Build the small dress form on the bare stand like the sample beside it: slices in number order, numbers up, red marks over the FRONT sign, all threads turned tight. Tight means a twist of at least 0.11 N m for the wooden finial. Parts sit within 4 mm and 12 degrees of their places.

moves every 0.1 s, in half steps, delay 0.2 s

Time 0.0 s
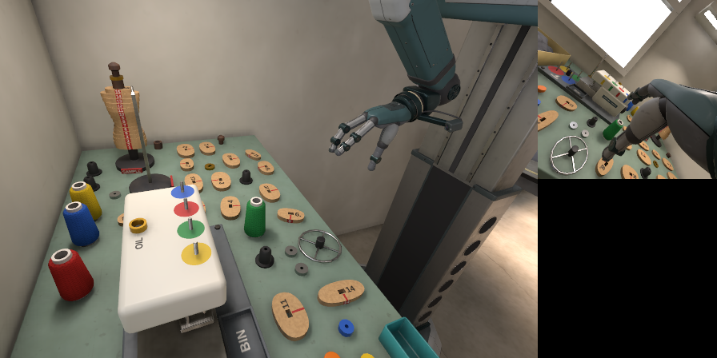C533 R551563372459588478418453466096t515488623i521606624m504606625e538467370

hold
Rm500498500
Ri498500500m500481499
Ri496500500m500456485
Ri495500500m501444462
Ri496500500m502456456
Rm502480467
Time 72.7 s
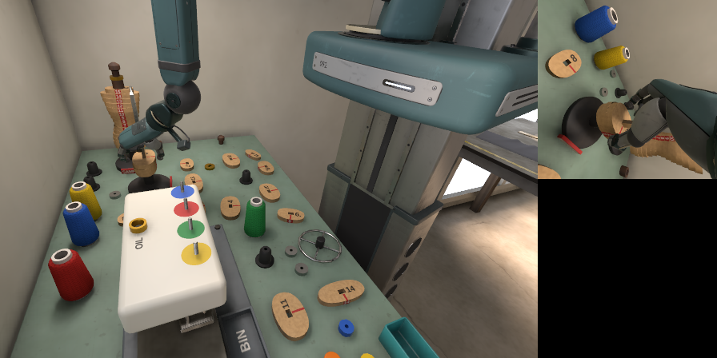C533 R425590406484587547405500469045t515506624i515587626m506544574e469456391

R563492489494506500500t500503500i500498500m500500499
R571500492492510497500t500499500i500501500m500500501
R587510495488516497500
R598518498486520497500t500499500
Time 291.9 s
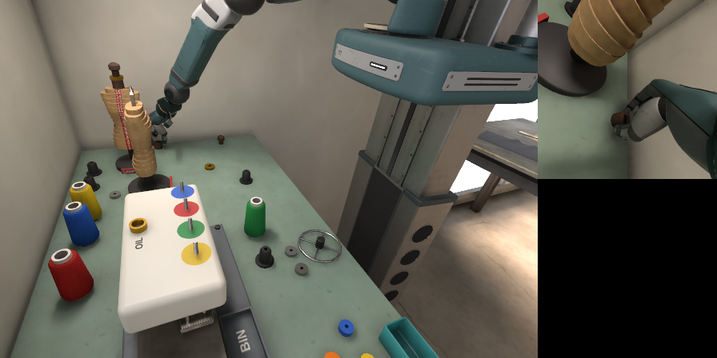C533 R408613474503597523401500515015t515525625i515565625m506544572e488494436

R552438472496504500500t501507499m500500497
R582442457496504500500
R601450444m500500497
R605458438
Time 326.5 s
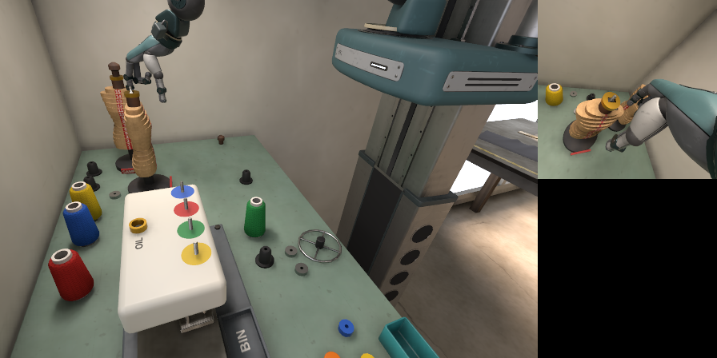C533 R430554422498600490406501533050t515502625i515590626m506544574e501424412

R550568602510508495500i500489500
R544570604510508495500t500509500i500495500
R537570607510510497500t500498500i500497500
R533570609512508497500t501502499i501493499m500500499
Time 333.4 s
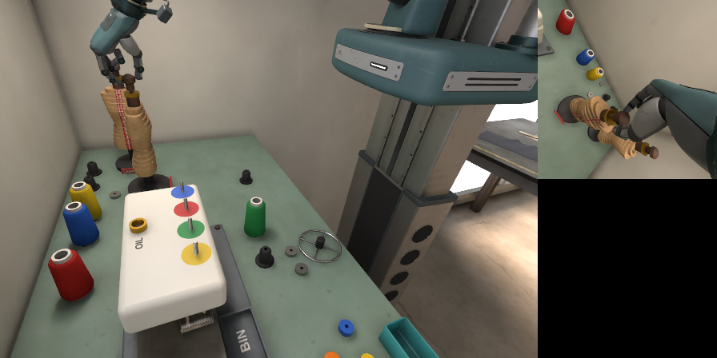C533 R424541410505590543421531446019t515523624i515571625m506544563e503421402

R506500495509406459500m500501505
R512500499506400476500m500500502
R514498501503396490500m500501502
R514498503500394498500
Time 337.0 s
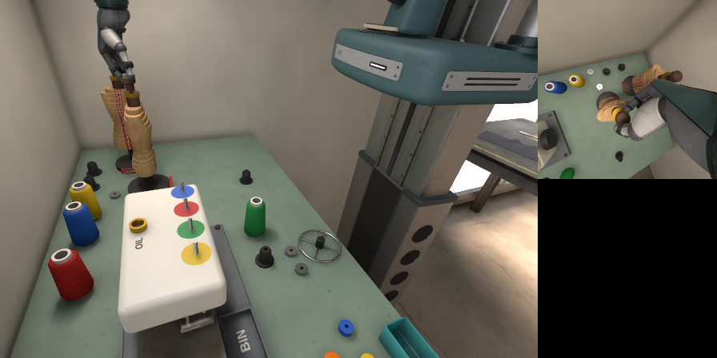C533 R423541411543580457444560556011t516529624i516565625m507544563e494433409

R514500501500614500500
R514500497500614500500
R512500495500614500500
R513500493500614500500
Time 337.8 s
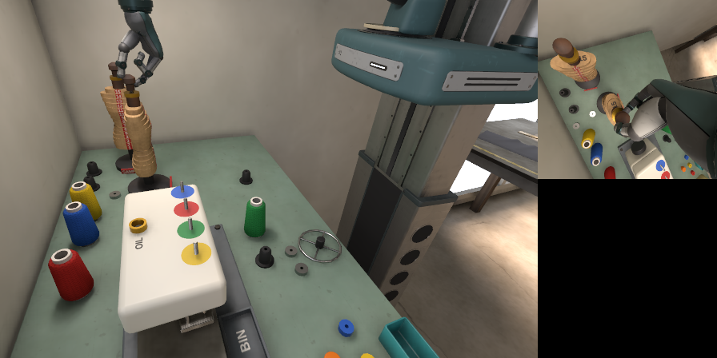C533 R425541411453580461561561551011t516529624i516565625m507544563e501424406

R502498496500540500500t500502500i500498500
R500498500500510500500t500499500i500501500m500499500
R500498502500476500500t500497500i500503500m500499500
R500498506500448500500t500495500i500505500
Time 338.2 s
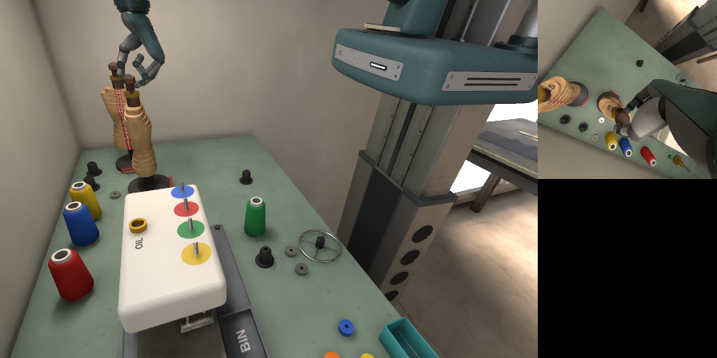C533 R425541411440580489578561514012t516528624i515565625m507545563e501423404

R497500510500420498500t500496500
R493500511500398500500t500497500m500500502
R491500511500388500500t500498500m500500506
R489498509500386500500i500501500m500499507
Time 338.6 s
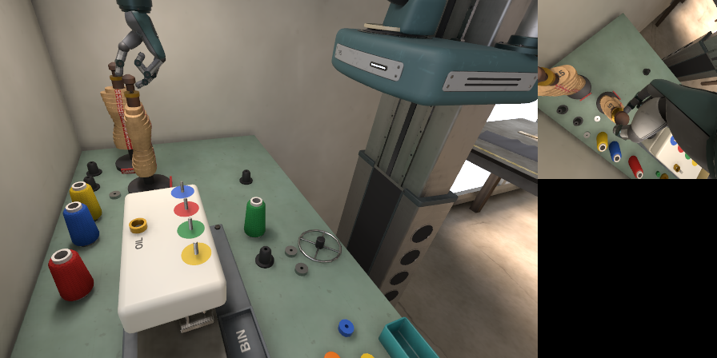C533 R425541411448580470570560539018t516524624i515570625m507544563e501424405

R488498505500386500500i500501500m500499507
R486500501500386500500m500500505
R486500499500386500500i500501500m500501504
R486500497500386500500
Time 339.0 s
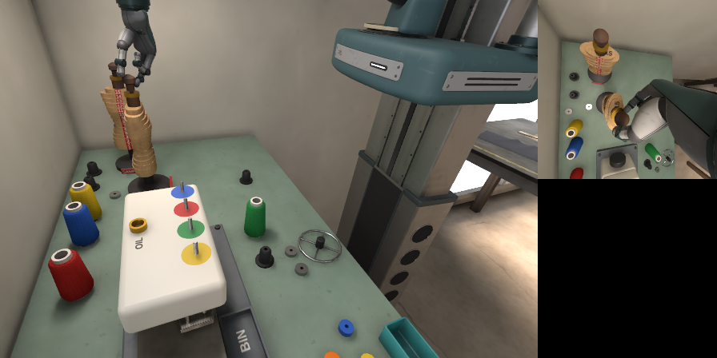C533 R424540412486580441519560578020t516522624i515571625m507543570e499426409

R488500495500386502500
R491500491500386502500
R493500489500386500500
R493500487500386500500
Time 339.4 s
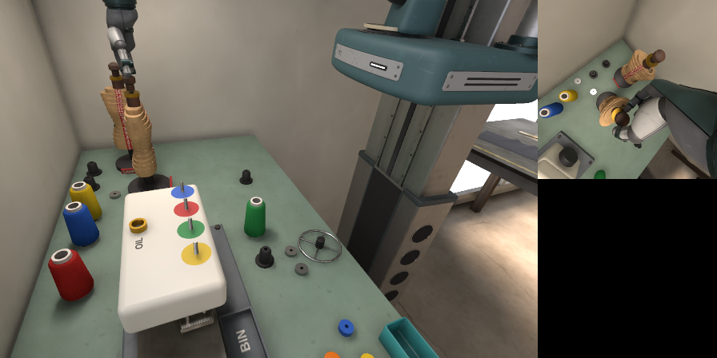C533 R423540412534580450456560566021t516522624i515572625m507544574e495432410

R495500486500386500500
R499500486500386500500
R503500488500386500500
R505500486500386500500
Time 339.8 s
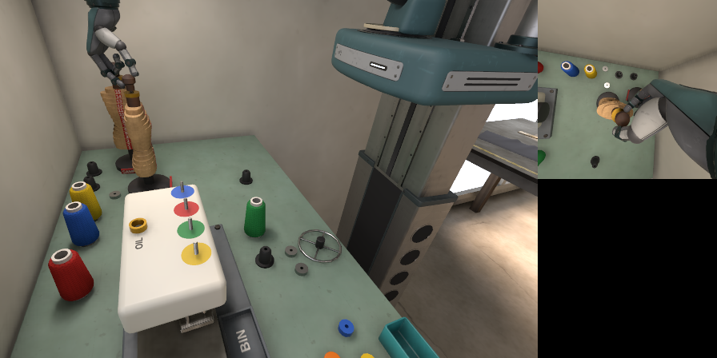C533 R423540411560580491421560512021t516522624i515572625m507544574e491437407

R507500489500386500500
R509500491500386500500
R513500493500386500500
R512498495500386500500
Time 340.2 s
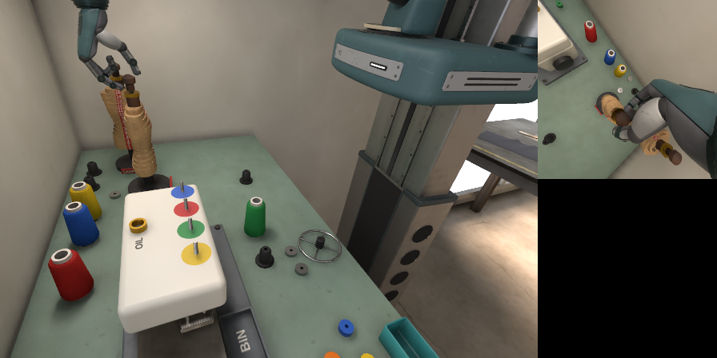C533 R423541410547580538438560450021t516522624i515572625m507544574e491437403

R514498497500386500500
R514500499500386500500
R514500503500386500500
R511500507500386498500
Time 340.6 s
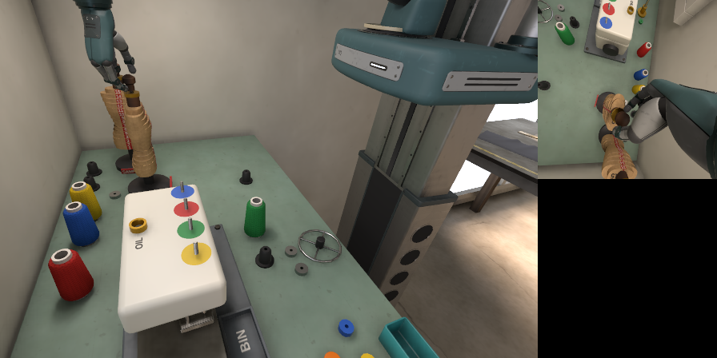C533 R424540409504580560494560420021t516522624i515572625m507544574e494432400

R509500509500386498500
R509502511500390500500t500504500i500495500
R505502510500408500500
R503500508500430500500
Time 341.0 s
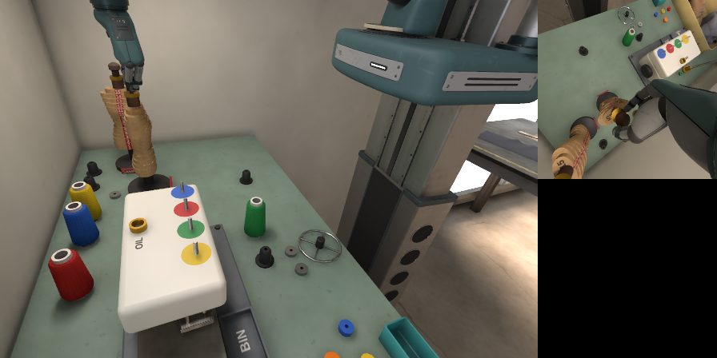C533 R425541410459580544555560442021t516522624i515572625m507544574e498427400

R500500504500460500500t500504500i500495500
Ri500495500
Rt500503500i500495500
Rt499501500i500498499
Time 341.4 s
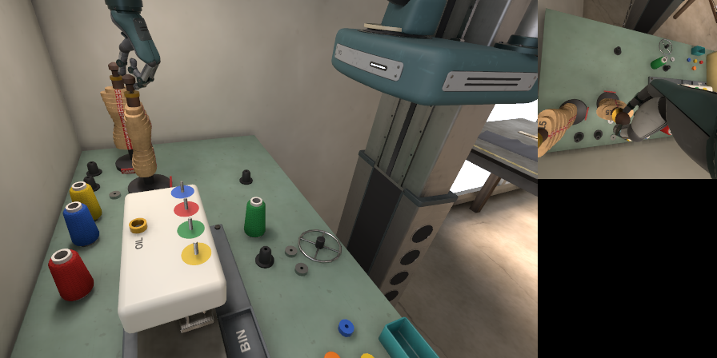C533 R425541410442580517576560477015t516526624i516567625m507544574e500424402

R498500498500504500500t500505499i501494498m500500499
R498500496500526500500t500509498i501491497m500500497
R497500494500552500500i501490497
R495500492500580500500t501510497i501489497m500500497
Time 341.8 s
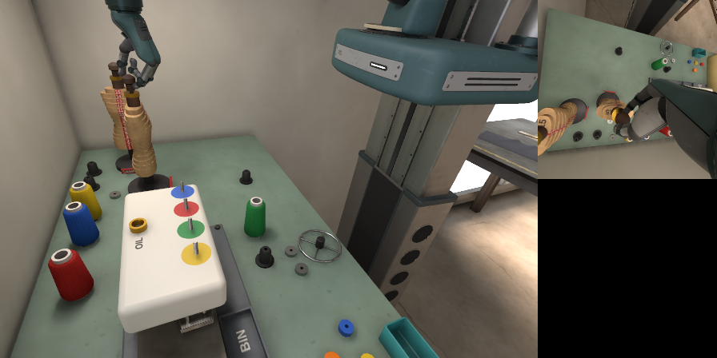C533 R425541410442580517576560477013t516527624i516565625m507544574e500425402

R493500491500602500500t501509498m500500497
R491500491500612500500m500500497
R489500493500614500500m500500497
R488500497500614500500
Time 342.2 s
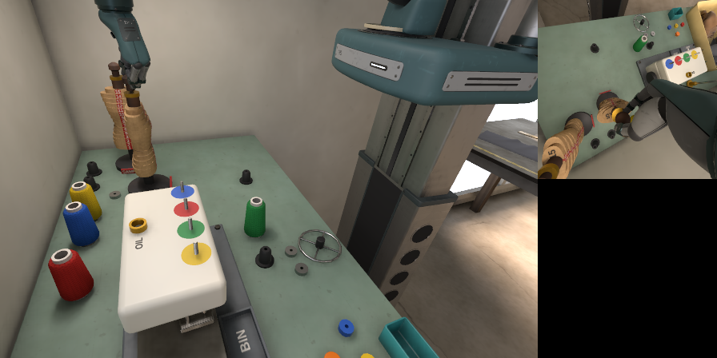C533 R425541410459580544554560441011t515528624i515565625m507544570e498427400

R486500501500614500500m500500497
R486500503500614500500
R488500505500614500500
R489500507500614502500t502509498m500500497
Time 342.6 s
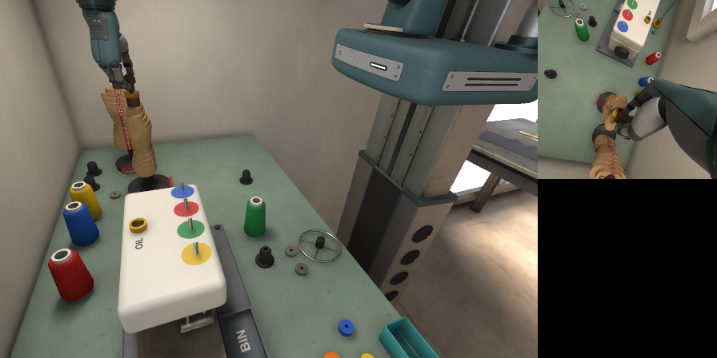C533 R424541410505580560494560420011t515528624i515565625m507544567e493433400

R491500509500614502500
R493500511500614500500
R497500514500616500500
R499500514500614500500
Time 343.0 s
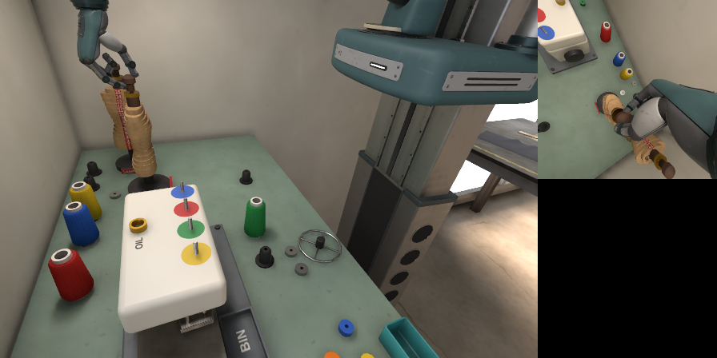C533 R423541410547580537437560451011t515528624i515565625m507544564e491437403

R503500514500614500500
R505500512500614500500
R507500513500614502500
R511500511500614502500
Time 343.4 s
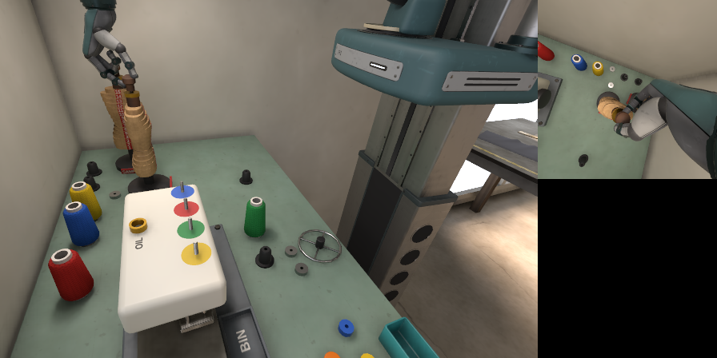C533 R423541411560580490422561513011t516528624i515565625m507544563e491437407

R513500509500614500500
R513500507500614500500
R514500503500614500500
R516500499500614500500
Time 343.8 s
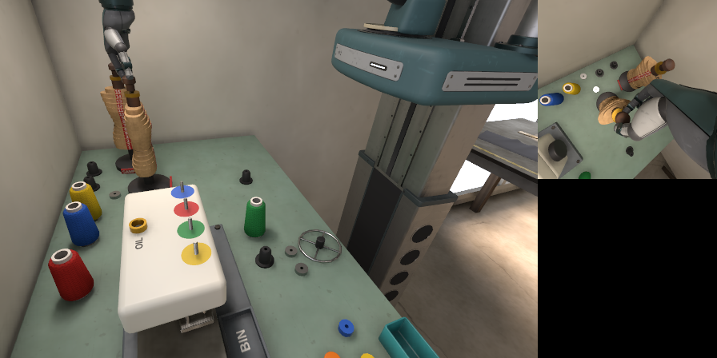C533 R424541411533580450457560567011t516528624i515565625m507544563e495432409

R514500497500614500500
R514500495500614500500
R513500493500614498500
R511500491500614498500
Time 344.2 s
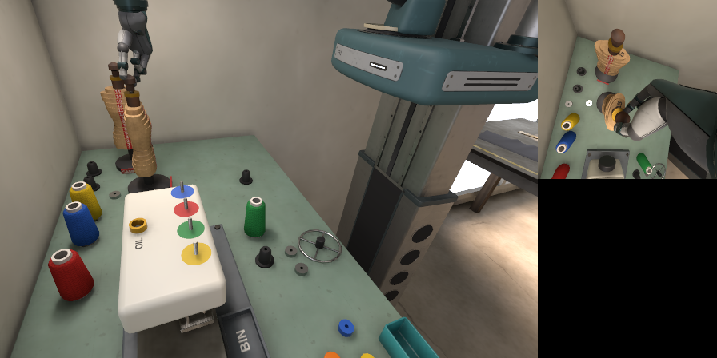C533 R424541412485580442520560577011t516528624i515565625m507544563e499426409

R509500489500610500500
R505500490500594500500
R503500492500570498500t500507498i501493498m500501500
R500498496500540498500t500502499i500498499
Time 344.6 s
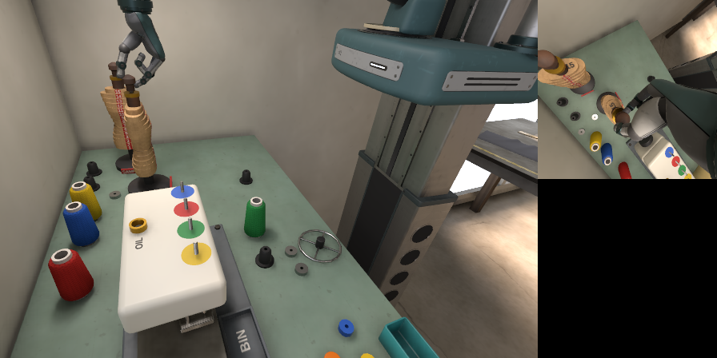C533 R425541411447580471570560538011t516528624i515564625m507544563e501424405

R500498498500510500500t500499500i500501500m500499500
R500498502500476500500t500497500i500503500m500499500
R500498506500448500500t500495500i500505500
R497498510500420500500t500494500i500506500m500500505
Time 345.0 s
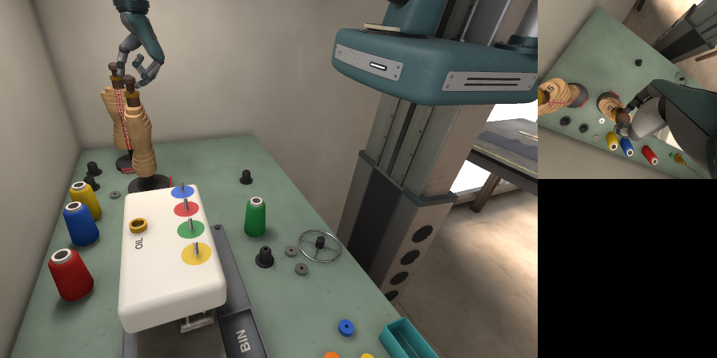C533 R425541411441580490579560514013t516527624i515566625m507545563e501424404

R493500511500398500500t500496500m499500507
R491500511500388500500i500502500m499501507
R489500509500386500500t499499500m499500506
R488500505500386500500m500500505
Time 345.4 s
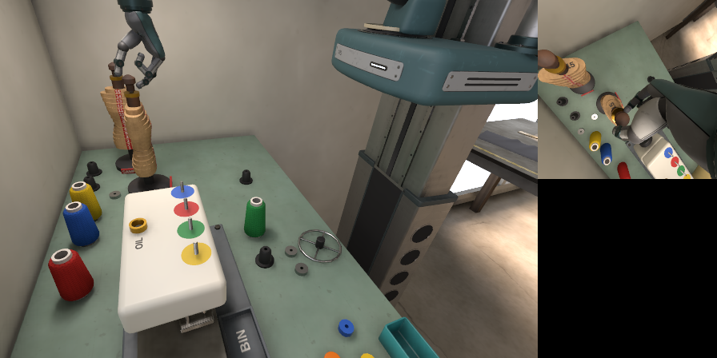C533 R425541411454580461561560552021t516522624i515572625m507543567e501424406

R488500501500386500500
R486500499500386500500
R486500497500386500500
R489500493500386502500
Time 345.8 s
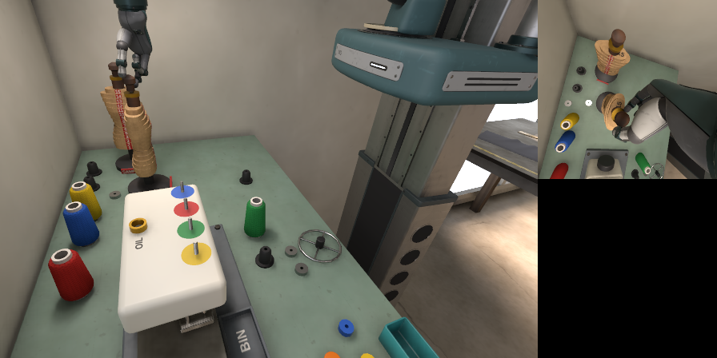C533 R424541412498580440503560580022t515521624i515572625m506543573e498428409

R489500491500386502500
R491500489500386500500
R495500488500384500500
R497500486500386500500
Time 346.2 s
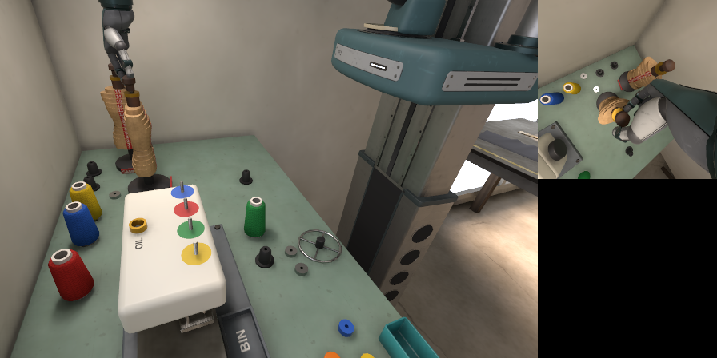C533 R423541411543580458443560556022t515521624i515572625m506543574e494433409

R499500486500386500500
R501498488500386500500
R505500488500386500500
R509500489500386500500
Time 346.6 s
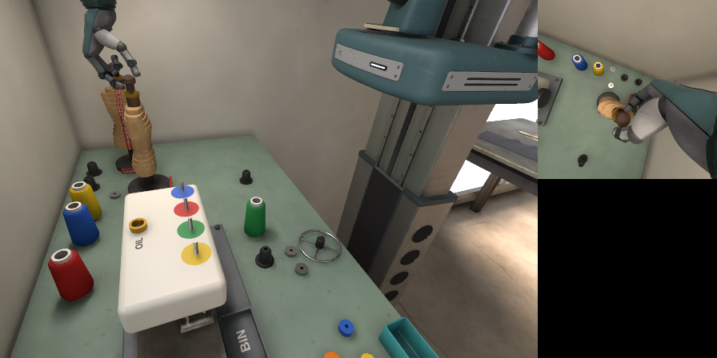C533 R423541410560580503420560496022t515521624i515572625m506543574e491437406

R511500489500386500500
R511498493500386500500
R512500495500386500500
R514500497500386500500
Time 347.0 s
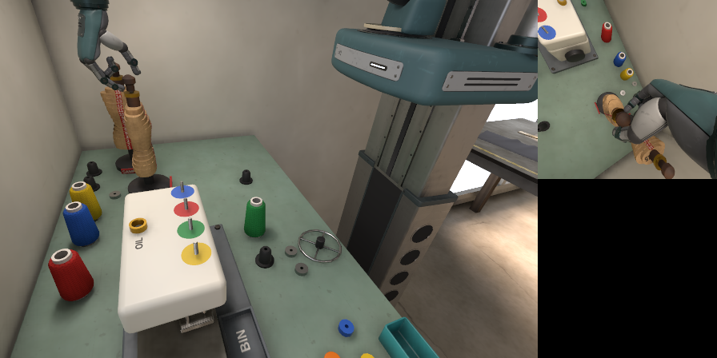C533 R424541409538580547449560438022t515521624i515572625m506543574e491436402

R514500501500388500500
R514500503500386500500
R512500505500386498500
R509500509500386498500
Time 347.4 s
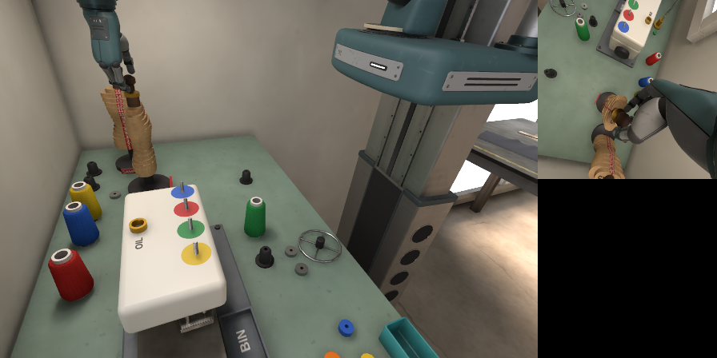C533 R424541409491580560511560421022t515521624i515572625m506543574e495431400

R507500511500390500500t500504500i500496500
R505500510500406500500
R503502508500430500500t500504500i500496500
R500502504500462500500t500503500i500496500
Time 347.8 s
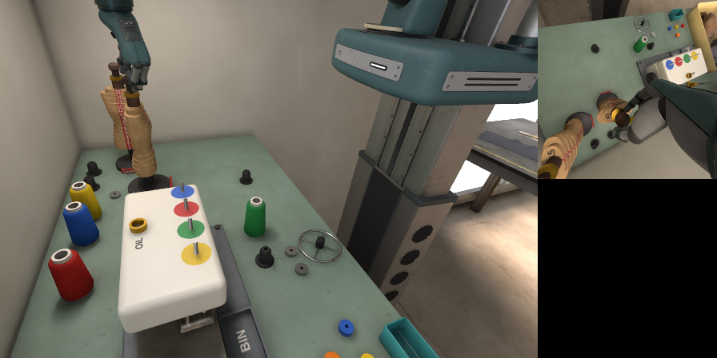C533 R425541410451580535565560454021t515522624i515572625m506543574e499426401

R500500500500486500500t500503500i500496500
Rt500503500i500496500
R500500500t500503500i500496500
R500500500500504500500t500499500i500499500
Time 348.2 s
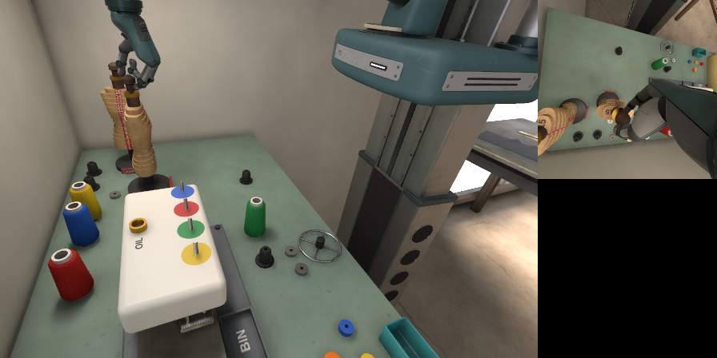C533 R425541410442580517577560478014t515526624i515567625m506543574e500425402

R498500498500526500500t500504499i500495499m500500499
R497500494500552500500t501508498i501492497m500500497
R495500492500580500500t501510498i501490497
R493500491500602500500m500500497
